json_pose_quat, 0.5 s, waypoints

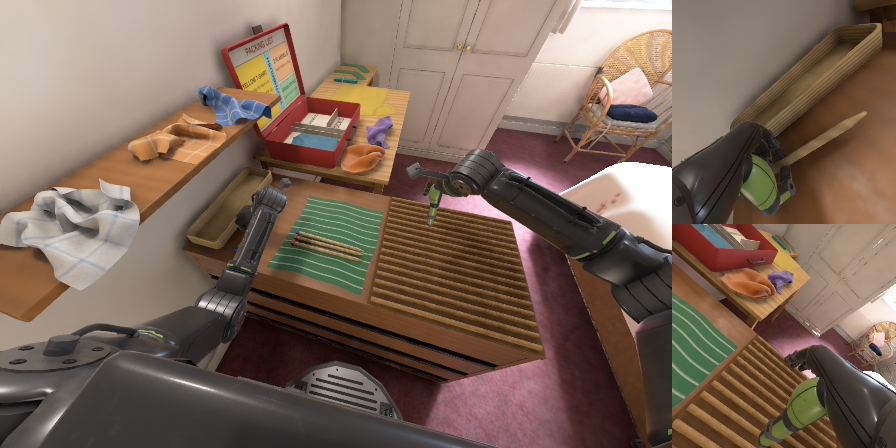R 580 -147 868, 0 0 -100, 100 0 0, 96, tips 15 -12 123, 21 106 124, 4 106 125, -13 107 122, -28 104 102. L 519 384 710, 1 6 -100, -16 -99 -6, 1, tips 17 -34 106, 18 -57 108, 7 -44 64, -10 -42 57, -22 -41 52. Base. Head 12 50. Camera 98 16 1316, 63 13 -77, 21 -98 0
{"right": {"position": [0.580, -0.147, 0.868], "rotation": [0.000, -0.707, -0.707, 0.001], "gripper": 0.096, "thumb": [0.015, -0.012, 0.123], "index": [0.021, 0.106, 0.124], "middle": [0.004, 0.106, 0.125], "ring": [-0.013, 0.107, 0.122], "little": [-0.028, 0.104, 0.102]}, "left": {"position": [0.519, 0.384, 0.710], "rotation": [0.029, -0.996, 0.081, -0.005], "gripper": 0.001, "thumb": [0.017, -0.034, 0.106], "index": [0.018, -0.057, 0.108], "middle": [0.007, -0.044, 0.064], "ring": [-0.010, -0.042, 0.057], "little": [-0.022, -0.041, 0.052]}, "base": [0.000, 0.000, 0.000], "head": [0.208, 0.872]}

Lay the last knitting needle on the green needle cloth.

{"left": {"position": [0.509, 0.276, 0.734], "rotation": [0.003, -0.936, 0.351, -0.002], "gripper": 0.000, "thumb": [0.017, -0.037, 0.105], "index": [0.019, -0.052, 0.106]}, "head": [0.206, 0.872]}
